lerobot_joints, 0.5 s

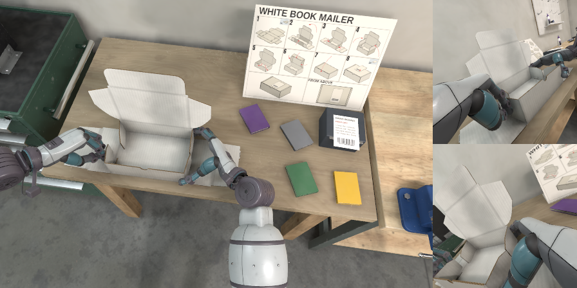R joints 18 18 -7 97 71 -53 18, 661 -92 904, -1 90 -44, 100 1 0, 119, tips 20 -26 144, 31 143 143, 7 143 148. L joints 33 56 -46 113 44 -27 29, 619 162 914, 20 -39 -90, -85 38 -36, 0, tips 18 -57 148, 35 -56 152, 5 -63 154. Torso joints 555. Base. Camera 302 -221 1698, 46 5 -89, 15 -99 2
{"right_j1.pos": 17.8, "right_j2.pos": 18.3, "right_j3.pos": -6.8, "right_j4.pos": 97.2, "right_j5.pos": 71.1, "right_j6.pos": -52.6, "right_j7.pos": 18.4, "right_grip.pos": 100, "right_thumb_x.pos": 20.0, "right_thumb_y.pos": -26.5, "right_thumb_z.pos": 144.0, "right_index_x.pos": 30.8, "right_index_y.pos": 143.4, "right_index_z.pos": 143.3, "right_middle_x.pos": 6.9, "right_middle_y.pos": 143.0, "right_middle_z.pos": 147.8, "left_j1.pos": 32.7, "left_j2.pos": 56.2, "left_j3.pos": -45.9, "left_j4.pos": 113.3, "left_j5.pos": 43.7, "left_j6.pos": -27.4, "left_j7.pos": 29.4, "left_grip.pos": 0, "left_thumb_x.pos": 18.5, "left_thumb_y.pos": -57.3, "left_thumb_z.pos": 147.7, "left_index_x.pos": 34.7, "left_index_y.pos": -55.8, "left_index_z.pos": 151.6, "left_middle_x.pos": 4.5, "left_middle_y.pos": -63.3, "left_middle_z.pos": 153.9, "t1.pos": 555.2, "forward.pos": 0.0, "left.pos": 0.0, "turn_left.pos": 0.0}

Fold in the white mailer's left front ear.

{"right_j1.pos": 18.0, "right_j2.pos": 18.2, "right_j3.pos": -6.9, "right_j4.pos": 96.7, "right_j5.pos": 71.4, "right_j6.pos": -53.0, "right_j7.pos": 18.3, "right_grip.pos": 100, "right_thumb_x.pos": 16.5, "right_thumb_y.pos": -2.6, "right_thumb_z.pos": 151.0, "right_index_x.pos": 31.8, "right_index_y.pos": 137.4, "right_index_z.pos": 146.3, "right_middle_x.pos": 5.4, "right_middle_y.pos": 123.1, "right_middle_z.pos": 151.8, "left_j1.pos": 41.0, "left_j2.pos": 45.3, "left_j3.pos": -46.5, "left_j4.pos": 114.2, "left_j5.pos": 38.6, "left_j6.pos": -58.6, "left_j7.pos": 36.9, "left_grip.pos": 0, "left_thumb_x.pos": 18.8, "left_thumb_y.pos": -48.4, "left_thumb_z.pos": 150.0, "left_index_x.pos": 32.7, "left_index_y.pos": -65.2, "left_index_z.pos": 155.5, "left_middle_x.pos": 4.2, "left_middle_y.pos": -64.8, "left_middle_z.pos": 154.2, "t1.pos": 554.8, "forward.pos": 0.1, "left.pos": -0.1, "turn_left.pos": 0.0}
